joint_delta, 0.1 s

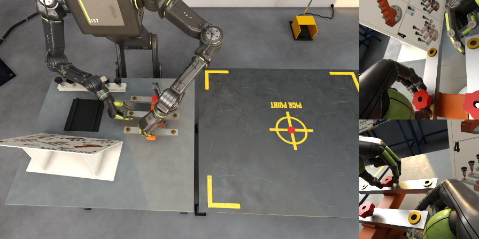R joints 22 20 -57 105 10 -38 91, 431 107 81, 2 84 -54, 100 -3 -1, 13, tips 16 26 124, 17 65 125, 6 45 63, -10 43 56, -22 42 51. L joints 73 54 -88 90 98 -45 -32, 517 212 104, 1 0 -100, -51 86 0, 25, tips 16 -26 124, 24 -67 125, 6 -66 125, -10 -40 60, -21 -40 54. Torso joints 414. Base. Camera 897 385 965, -45 -4 -89, -5 100 -3

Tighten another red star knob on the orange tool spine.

R501500500500502499500487t504534486i504468486m500500500r500500500l501499501 L502452519395646378207485t500487497i499506499m500507498r500499497l500500498 B500500500
